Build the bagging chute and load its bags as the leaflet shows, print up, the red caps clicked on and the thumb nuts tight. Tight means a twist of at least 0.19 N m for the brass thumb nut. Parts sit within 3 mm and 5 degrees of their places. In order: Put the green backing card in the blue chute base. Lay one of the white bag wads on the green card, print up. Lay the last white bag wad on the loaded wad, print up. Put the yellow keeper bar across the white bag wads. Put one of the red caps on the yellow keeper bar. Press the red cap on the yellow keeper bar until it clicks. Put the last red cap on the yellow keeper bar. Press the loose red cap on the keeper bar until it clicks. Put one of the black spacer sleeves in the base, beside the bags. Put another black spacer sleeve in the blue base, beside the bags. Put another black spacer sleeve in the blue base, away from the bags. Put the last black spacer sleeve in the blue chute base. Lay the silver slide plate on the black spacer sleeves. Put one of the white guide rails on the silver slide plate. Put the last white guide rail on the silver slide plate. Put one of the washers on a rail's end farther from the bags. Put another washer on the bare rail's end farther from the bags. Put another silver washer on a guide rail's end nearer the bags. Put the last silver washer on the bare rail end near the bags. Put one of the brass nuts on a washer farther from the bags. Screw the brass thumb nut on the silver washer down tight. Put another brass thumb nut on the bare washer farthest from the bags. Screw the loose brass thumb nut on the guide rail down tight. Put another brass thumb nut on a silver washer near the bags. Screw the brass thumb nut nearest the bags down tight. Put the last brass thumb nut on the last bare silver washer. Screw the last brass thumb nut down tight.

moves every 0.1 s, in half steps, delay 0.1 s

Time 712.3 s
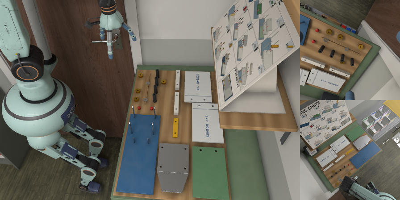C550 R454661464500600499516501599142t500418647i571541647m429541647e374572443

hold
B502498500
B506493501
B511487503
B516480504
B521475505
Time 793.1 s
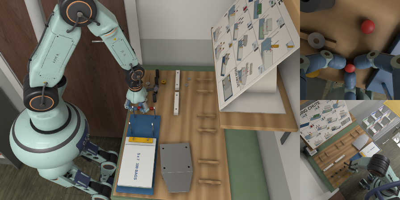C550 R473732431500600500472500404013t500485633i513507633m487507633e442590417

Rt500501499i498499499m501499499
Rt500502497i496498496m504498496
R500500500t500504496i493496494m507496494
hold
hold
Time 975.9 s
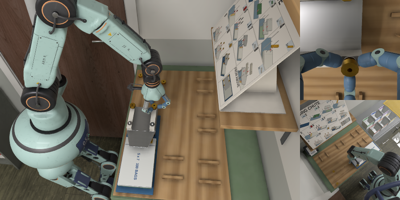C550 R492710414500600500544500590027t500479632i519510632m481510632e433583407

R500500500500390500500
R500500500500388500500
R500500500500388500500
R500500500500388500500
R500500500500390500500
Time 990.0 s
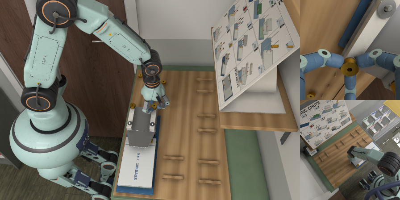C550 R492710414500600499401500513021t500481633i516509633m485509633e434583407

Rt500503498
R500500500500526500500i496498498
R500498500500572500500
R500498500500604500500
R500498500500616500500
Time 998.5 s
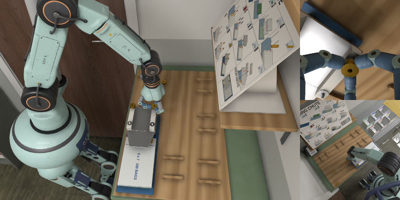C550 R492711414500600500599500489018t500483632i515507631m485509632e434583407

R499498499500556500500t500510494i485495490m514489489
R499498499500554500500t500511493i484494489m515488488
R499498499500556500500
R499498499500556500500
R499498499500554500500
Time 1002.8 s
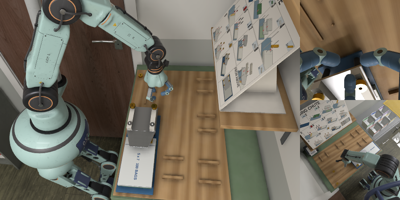C550 R496708432500600499562499422033t500476633i521512633m479512633e436585413

R514528568501418501500
R515528567501418501500
R515526567501418499500
R512524567501418499500
R512526567500416500500
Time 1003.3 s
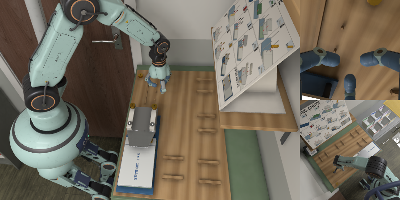C550 R500715451500600499599499489033t500476633i521512633m479512633e444592423

R514526565500418500500
R515526567501418501500
R512526564501420501500
R511526559501426499500
R508530540501448499500
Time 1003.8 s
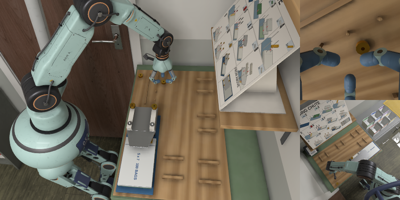C550 R504723468500600499580500560033t500476633i521512633m479512633e450601433

R504534521500474500500
R501524507500490500500
hold
hold
R500500500
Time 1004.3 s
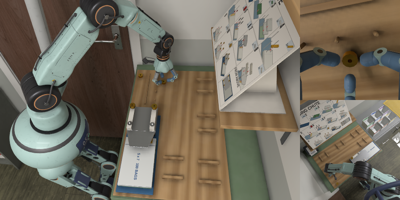C550 R504727471500600499572501569033t500476633i521512633m479512633e453604436

R500504500
R500510500
R500512500
R500512500
R500510500
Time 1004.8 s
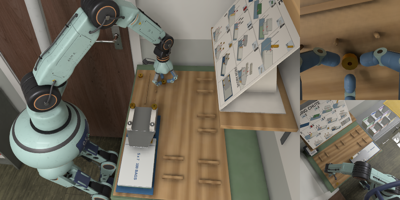C550 R504730471500600499572501569033t500476633i521512633m479512633e453606437

R500510500
R500510500
R500510500
hold
hold
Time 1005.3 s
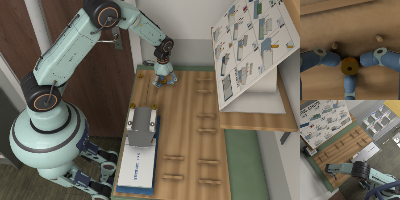C550 R504732471500600499572501569033t500476633i521512633m479512633e454607437

Rt500506500i496497500m504497500
R500502500
Rt500505500i495497500m504498500
Rt500504500i495498500m505498500
Ri495498500m505498500
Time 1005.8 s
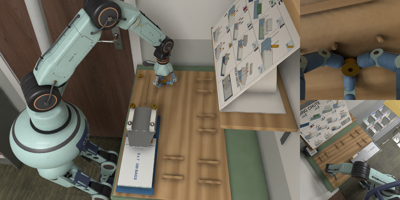C550 R504732471500600499572501569022t500482633i517509633m483510633e454607437

Rt500499499i498499499m501499499
Rt500500498i496498497m503498497
Rt500502497i494497495m505497495
R500498500i495497496m505498497
R500496500
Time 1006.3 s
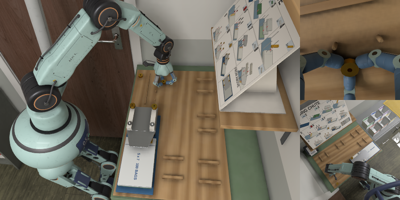C550 R504732471500600499572501569020t500482632i515508632m484508632e454607437

R500492500
R500492500
R500492500
hold
hold
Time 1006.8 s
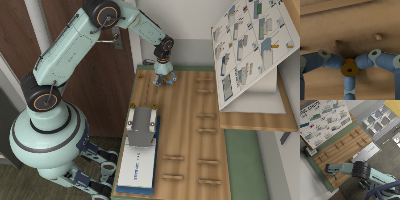C550 R504731471500600499572501569020t500482632i516508632m484509632e454606437

R499498496501498499500
R496490479501484499500
R492478455500468500500
R488462425499446501500
R482450402500428500500
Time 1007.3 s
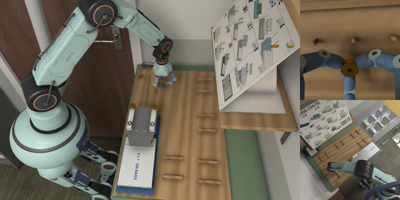C550 R503726462501600499553500585020t500482632i516508632m484509632e451600431

R478446390500418500500
R478444384499414501500
R478444384499414501500
R478442384499412499500
R478442384497412500500
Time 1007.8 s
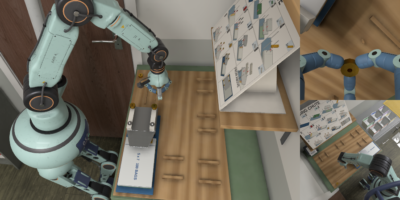C550 R496711431501600501476500597020t500482632i516508632m484509632e437586413

R478442381497412500500
R478444381499412501500
R478450384499414501500
R482486397497422500500
R485524414497436500500
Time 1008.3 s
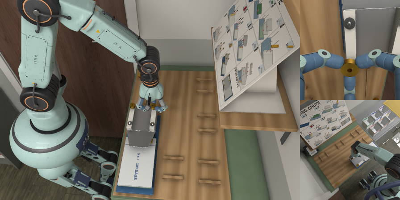C550 R490699400501600501414500551020t500482632i516508632m484509632e425579402

R492544446497460500500
R499542479t500502499m504497497
R500526497
hold
R499502501500500500500
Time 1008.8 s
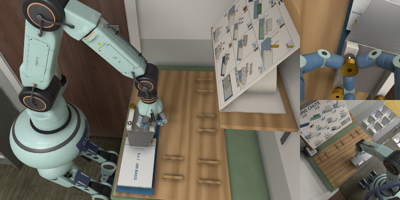C550 R489707393500600500406500535020t500481632i515508632m484508631e429581400

R500500500
hold
hold
R501504501
R501510501497498500500i496497498m504498498
R503512500
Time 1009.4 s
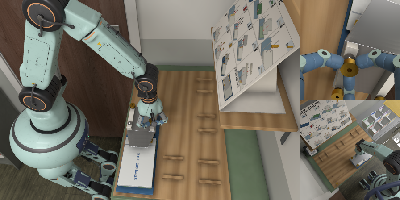C550 R489708393500600500406500535020t500481632i515508632m484508631e430582400

R503510500
R500510500
hold
Ri495498497m505499498
hold
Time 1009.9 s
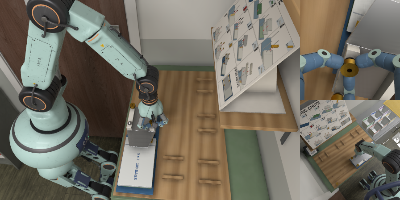C550 R489710393500600499406501534020t500481632i515508632m484508632e432582400

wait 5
R500500500500548500500
R500500500500598500500
R501500499500614500500
R501500499500618500500i496499498m504497498
R500500500500618500500
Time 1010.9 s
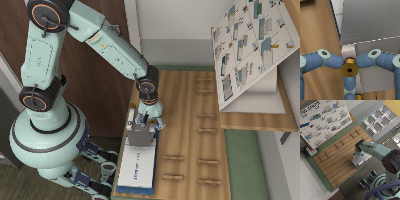C550 R490710393500600499449501586020t500482632i516508632m484509632e432582400

R500502500500616500500
R501502499500616500500
R501500499500618500500
R501500499500616500500
R501500499501618499500
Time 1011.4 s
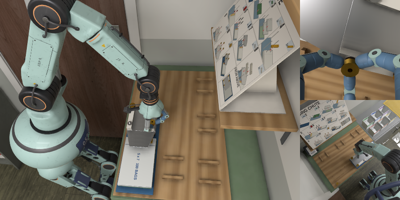C550 R490710393499600499554502584020t500482632i516508632m484508632e432583400

R501500499501616499500
R500500500500618500500
R500502500501616501500
R501502499500616500500
R501500499500616500500
